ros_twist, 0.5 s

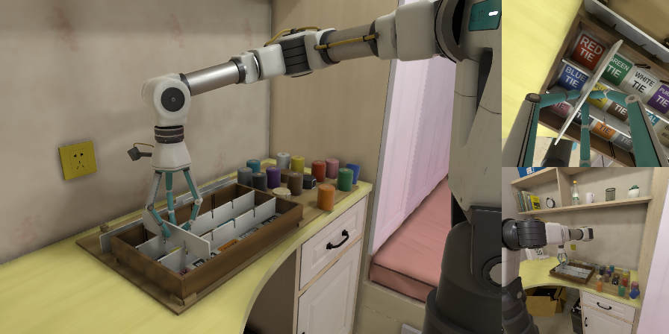R 560 -129 90, 0 4 -100, -39 -92 -4, 20, tips 0 -18 199, 13 8 199, -13 7 198. Base. Camera 199 515 494, 26 -91 -34, -96 -28 0

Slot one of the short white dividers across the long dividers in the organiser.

twist: {linear: {x: 0.006, y: 0.011, z: 0.066}, angular: {x: -0.03, y: -0.01, z: 0.00}}
gripper: {position: 0.053}
thumb: {thumb_x: 0.000, thumb_y: -0.030, thumb_z: 0.000}
index: {index_x: 0.031, index_y: 0.017, index_z: 0.002}
middle: {middle_x: -0.031, middle_y: 0.019, middle_z: 0.002}
cmd_vel: {linear: {x: 0.000, y: 0.000}, angular: {z: 0.000}}
